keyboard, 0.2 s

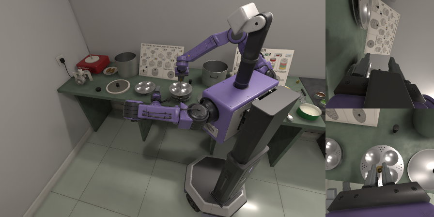R 95 697 1043, 0 91 42, 100 0 0, 17. L -78 755 990, 9 2 100, -3 -100 2, 56. Base. Camera 871, -4 69 72, 100 6 0

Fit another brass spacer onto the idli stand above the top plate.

R> x17 L> a42 r4 w18 q7 j1
